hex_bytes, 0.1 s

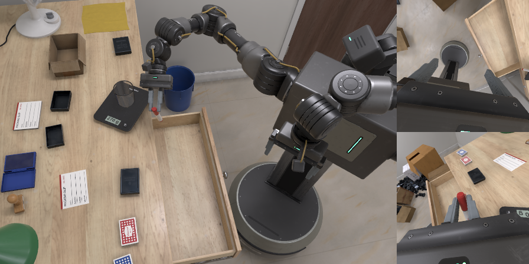R -105 957 702, -4 53 -84, -99 9 10, 19. L 278 753 393, 0 100 0, -83 0 56, 110. Camera 1276, 5 84 53, 100 -5 0

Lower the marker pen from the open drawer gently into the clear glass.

8588BB7247C97FB77CFFF800800800800800800000
